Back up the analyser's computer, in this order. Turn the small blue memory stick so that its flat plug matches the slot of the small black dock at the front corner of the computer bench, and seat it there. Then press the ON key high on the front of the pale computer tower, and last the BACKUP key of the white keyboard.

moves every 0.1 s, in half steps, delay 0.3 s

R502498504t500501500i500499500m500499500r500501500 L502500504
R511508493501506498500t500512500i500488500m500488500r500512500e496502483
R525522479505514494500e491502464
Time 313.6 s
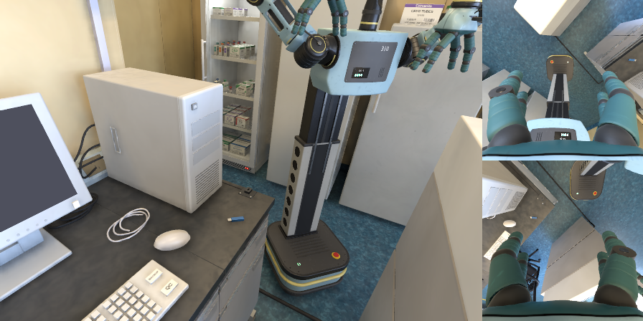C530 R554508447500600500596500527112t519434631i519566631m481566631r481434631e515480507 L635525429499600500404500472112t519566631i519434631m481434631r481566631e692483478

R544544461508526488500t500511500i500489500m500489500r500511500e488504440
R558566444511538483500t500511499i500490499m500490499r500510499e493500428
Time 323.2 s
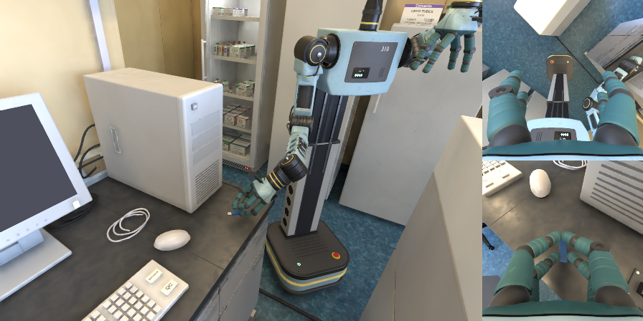C530 R505639413425564486481500598000t519492630i519506630m481515632r481488631e566596495 L635525429500600501404500472112t519566631i519434631m481434631r481566631e692483478

R505462531530456499500t500502500i500496499
R506462536537448500500e464494561
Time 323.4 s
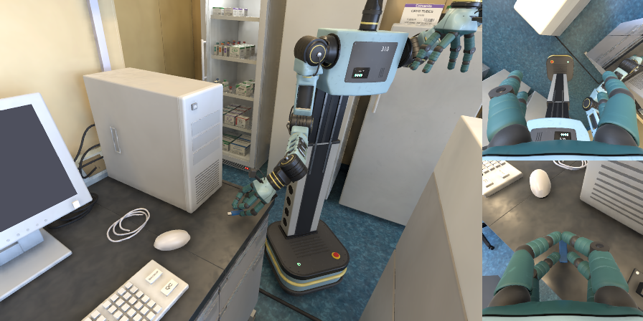C530 R505639414425564485480499598000t519492630i519506630m481515632r481488631e566596495 L635525429500600501404500472112t519566631i519434631m481434631r481566631e692483478

R509466539540442500500t500502499e454490563
R510472540541440498500e450486562
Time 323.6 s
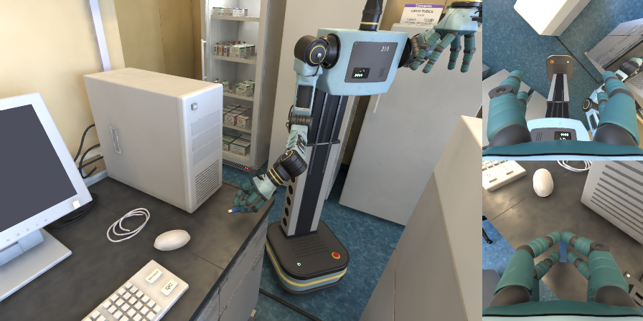C530 R505637414426565484475496597000t519492630i519506630m481515632r481488631e566596499 L635525429500600501404500472112t519566631i519434631m481434631r481566631e692483478

R510476540542440497500t500502499e447484560
R510482540542440497500e443480554
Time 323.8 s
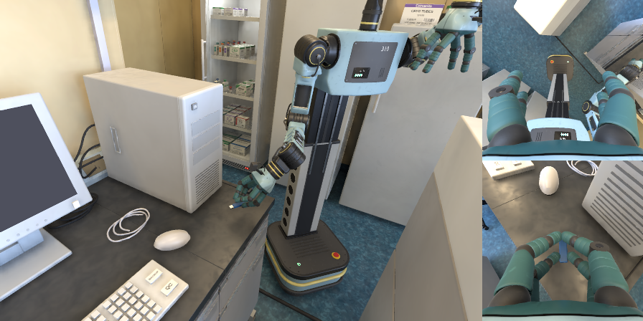C530 R506633418430568479458485590000t519492631i519505631m481515632r481488631e563595504 L635525429500600501404500472112t519566631i519434631m481434631r481566631e692483478

R512486542544438498500i500497498e439476550
R512488542543438499500e439472548
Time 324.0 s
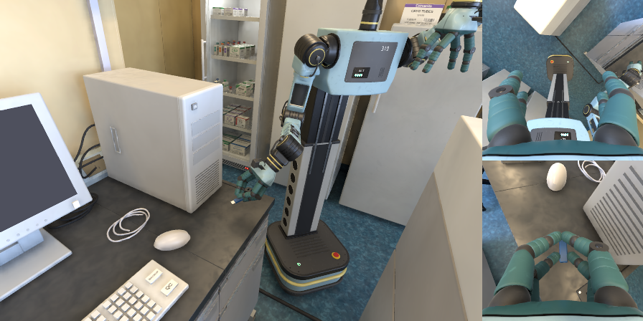C530 R506631421434571475443474578000t519492630i519505631m481515632r481488631e559594510 L635525429500600501404500472112t519566631i519434631m481434631r481566631e692483478

R513490543542438497500e437468543
R513494543542440497500e436466538
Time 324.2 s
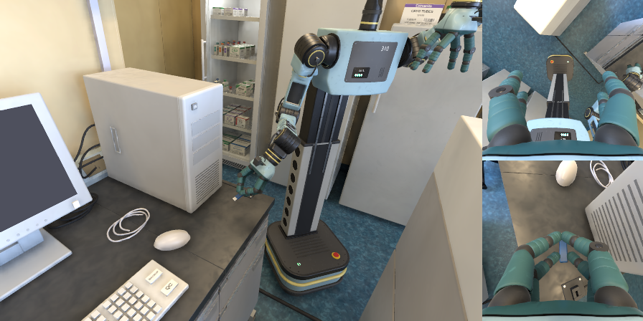C530 R507629423438574474433468567000t519492630i519505631m481515632r481488631e554593515 L635525429500600501404500472112t519566631i519434631m481434631r481566631e692483478

R514496546542440497500
R514498546542440497500
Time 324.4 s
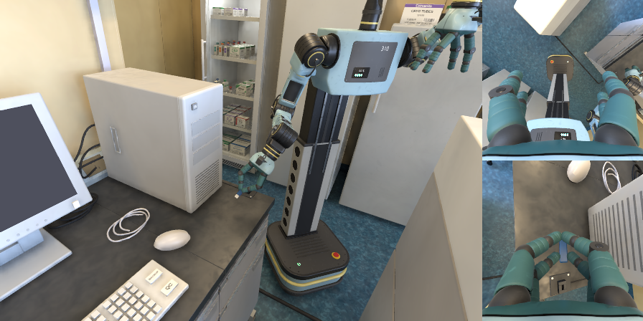C530 R508628428444578472420459544000t519492631i519505630m481515632r481488631e549590519 L635525429500600501404500472112t519566631i519434631m481434631r481566631e692483478

R514500546542440497500
R514502546544440498500
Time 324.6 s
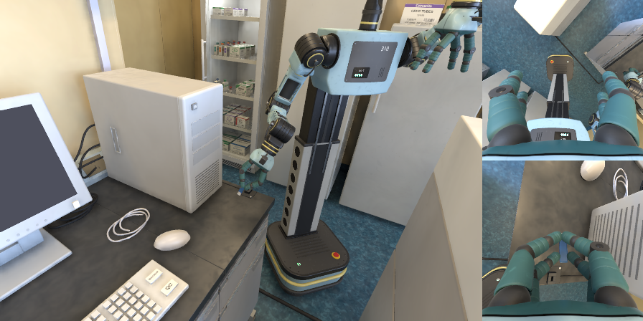C530 R510628431450582472414455523000t519492630i519505630m481515632r481488631e544587523 L635525429500600501404500472112t519566631i519434631m481434631r481566631e692483478

R514504546544438498500
R512506547544438498500e440454509
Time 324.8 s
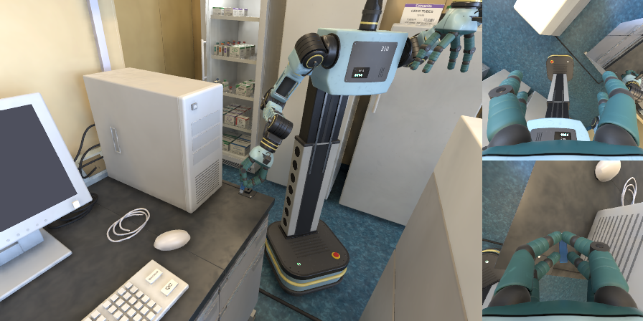C530 R511628435455586474411454502000t519492630i519505630m481515632r481488631e538584526 L635525429500600501404500472112t519566631i519434631m481434631r481566631e692483478

R512510547542440497500e441452505
R511512546542442497500
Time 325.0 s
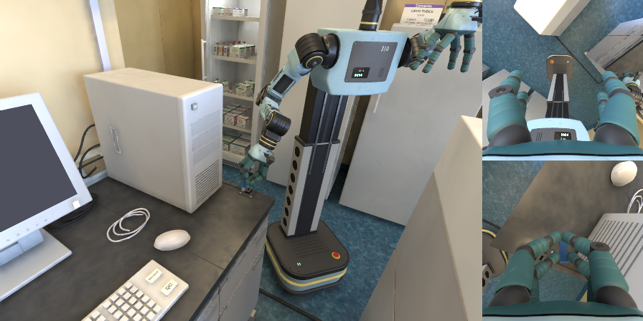C530 R512628439460589478413456480000t519492630i519506630m481515632r481488631e534580528 L635525429500600501404500472112t519566631i519434631m481434631r481566631e692483478

R511514543539446497500
R509514536534454497500
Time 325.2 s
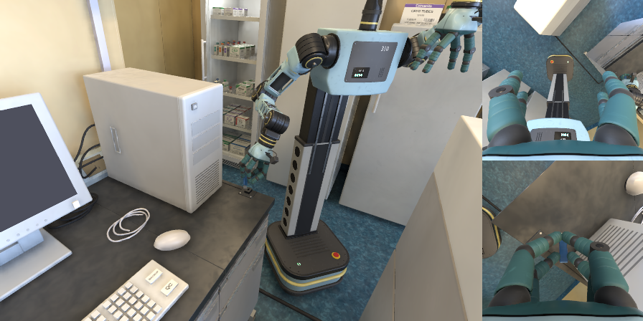C530 R513628443464592483418460458000t519492630i519506630m481515632r481488631e529577529 L635525429500600501404500472112t519566631i519434631m481434631r481566631e692483478

R506514526525466498500
R504514520514480499500
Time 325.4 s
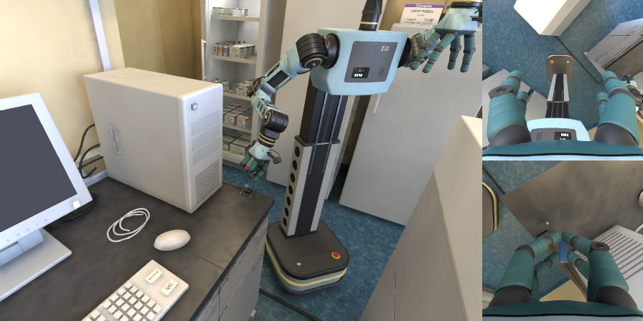C530 R514629447467594488427467440000t519492630i519506630m481515632r481488631e524573529 L635525429500600501404500472112t519566631i519434631m481434631r481566631e692483478

R502514513506490500500
R504510508
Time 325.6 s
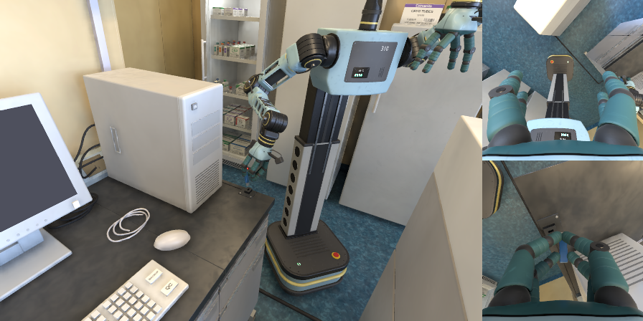C530 R515631449469595492435473429000t519492630i519506630m481515632r481488631e521570529 L635525429500600501404500472112t519566631i519434631m481434631r481566631e692483478

hold
R502502504
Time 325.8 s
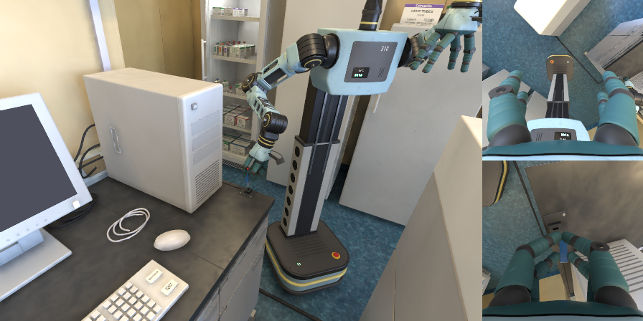C530 R516632452470595496443479421000t519492630i519506630m481515632r481488631e519568528 L635525429500600501404500472112t519566631i519434631m481434631r481566631e692483478

R500500503
hold
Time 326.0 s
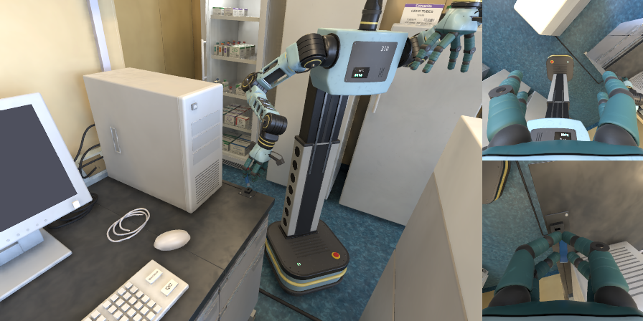C530 R516633452470595497444480419000t519492630i519506630m481515632r481488631e519568529 L635525429500600501404500472112t519566631i519434631m481434631r481566631e692483478

hold
R502512504503500500500
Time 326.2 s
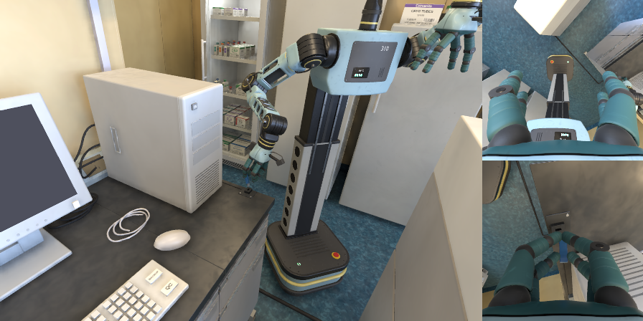C530 R516634453470595497444480419000t519492630i519506630m481515632r481488631e519568529 L635525429500600501404500472112t519566631i519434631m481434631r481566631e692483478

R505522507
R505522507
R502514507
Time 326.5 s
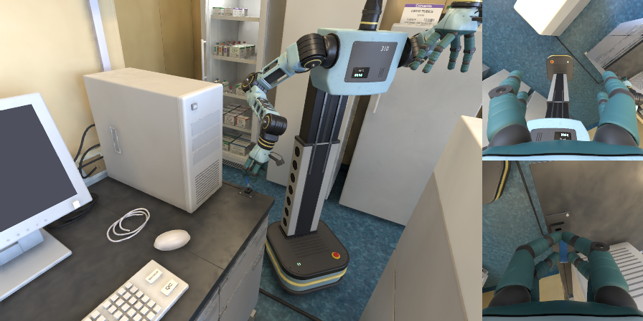C530 R516634453470595497444480419000t519492630i519506630m481515632r481488631e519568529 L635525429500600501404500472112t519566631i519434631m481434631r481566631e692483478

R500508506
R500504506
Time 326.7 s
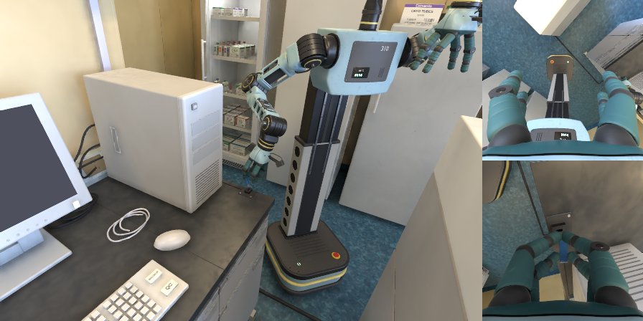C530 R516636453470595498444481419000t519492630i519506630m481515632r481488631e519569528 L635525429500600501404500472112t519566631i519434631m481434631r481566631e692483478

R500504506
R500504506502498501500
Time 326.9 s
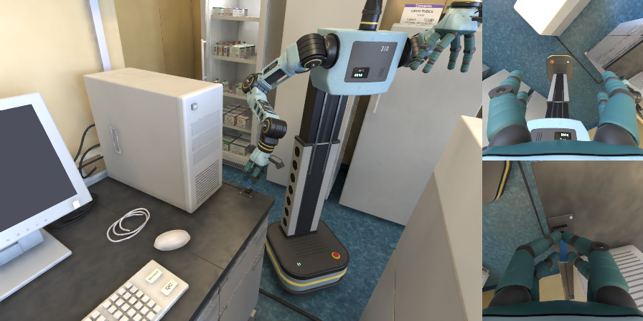C530 R516637453470595498444481419000t519492630i519506630m481515632r481488631e520569528 L635525429500600501404500472112t519566631i519434631m481434631r481566631e692483478

R506506500512496508500
R512506492524496518500
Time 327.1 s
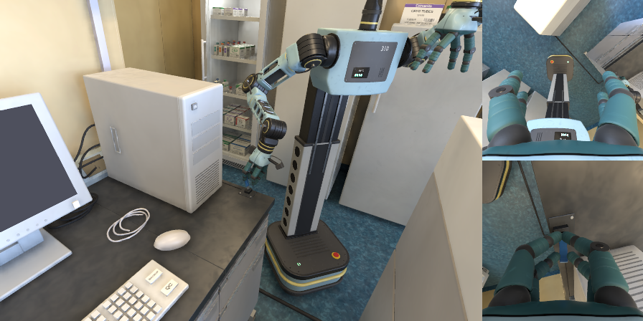C530 R516638454470595498444481419000t519492630i519506630m481515632r481488631e520569529 L635525429500600501404500472112t519566631i519434631m481434631r481566631e692483478

R514506486532496524500
R516508485535496527500
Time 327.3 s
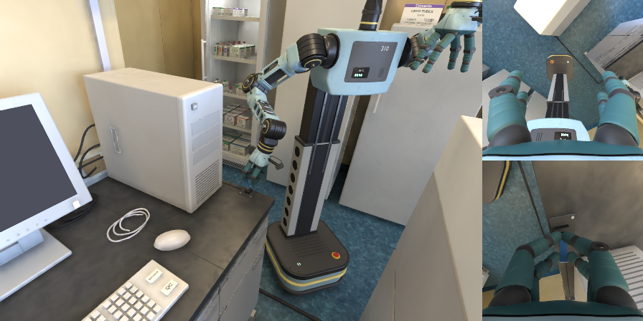C530 R516638454470595498445481419000t519492630i519506630m481515632r481488631e520569529 L635525429500600501404500472112t519566631i519434631m481434631r481566631e692483478

R513510485535496527500
R510510488533496526500
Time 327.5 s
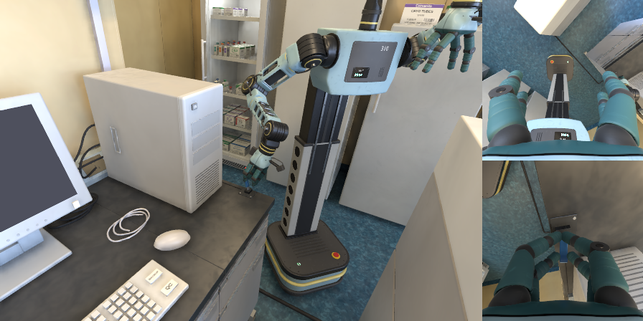C530 R516639454466594503446484417000t519492630i519506630m481515632r481488631e519571525 L635525429500600500404500472112t519566631i519434631m481434631r481566631e692483478

R506510492526498519500
R507510495517500511500
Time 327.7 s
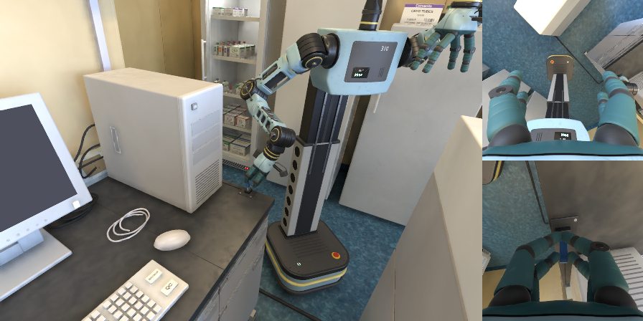C530 R518640452459590512449488415000t519492630i519506630m481515632r481488631e518574517 L635525429500600500404500472112t519566631i519434631m481434631r481566631e692483478

R506508500508500506500
R504506501
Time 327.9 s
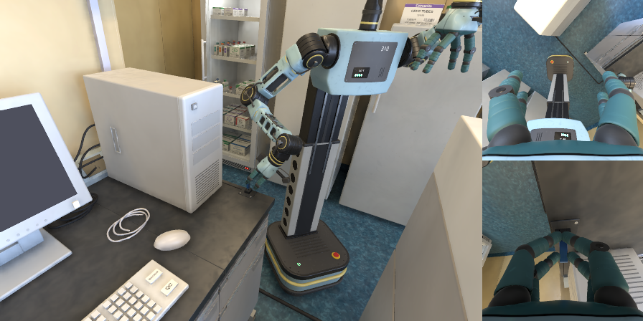C530 R518641451451585521451493413000t519492630i519506630m481515632r481488631e518577509 L635525429500600501404500472112t519566631i519434631m481434631r481566631e692483478

hold
R500502503
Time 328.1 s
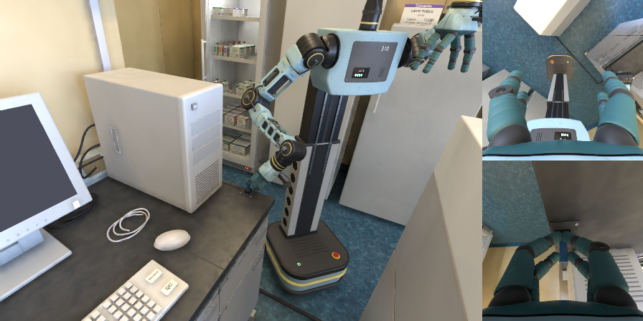C530 R518642451448581525451495413000t519492630i519506630m481515632r481488631e519578505 L635525429500600501404500472112t519566631i519434631m481434631r481566631e692483478

hold
hold
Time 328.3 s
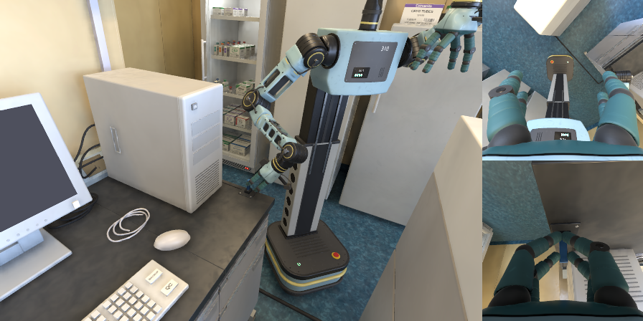C530 R519642450446580527451496413000t519492630i519506630m481515632r481488631e520579504 L635525429500600501404500472112t519566631i519434631m481434631r481566631e692483478

Rt500501499i500498499m500494498r500504498
Rt500495500i500506500m500500498r500498499
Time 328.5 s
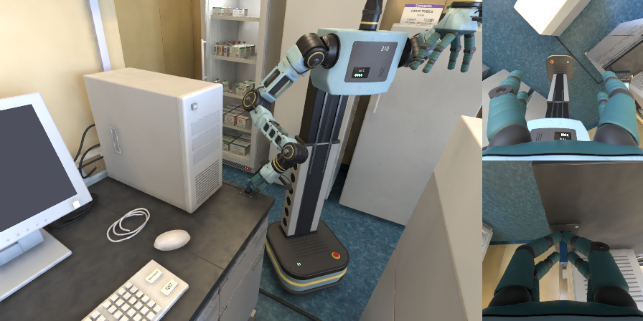C530 R519642450446580527451496413000t519492630i519506630m481515632r481489631e520579504 L635525429500600501404500472112t519566631i519434631m481434631r481566631e692483478

Rt500488501i500514501m500505499r500492500
Rt500487501i500516501m500507500r500490500
Rm500507500r500491500
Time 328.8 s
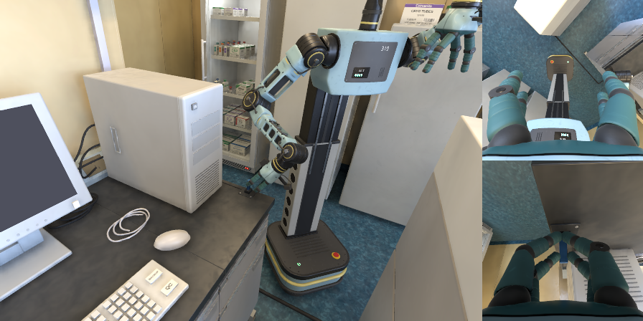C530 R519642450446580527451496413000t519492630i519506630m481515632r481489631e520579504 L635525429500600501404500472112t519566631i519434631m481434631r481566631e692483478

Ri500506500m500504500r500495500
hold
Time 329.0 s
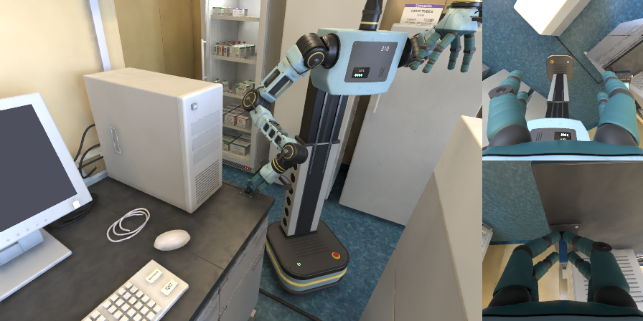C530 R519643450446580527451496413007t519488631i519510631m481516631r481486631e520579504 L635525429500600501404500472112t519566631i519434631m481434631r481566631e692483478

hold
R503490500496500502500
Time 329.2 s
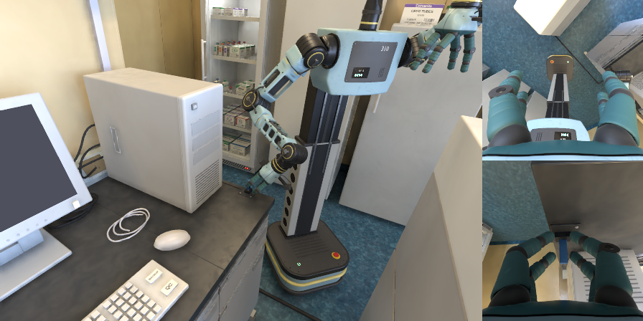C530 R519643450446580527451496413024t519480631i519520631m481520631r481480631e520579504 L634525429500600501404500472112t519566631i519434631m481434631r481566631e692483478

R505476494490500505500e490492499
R506454484478498510500t500505500i500495500m500496500r500504500
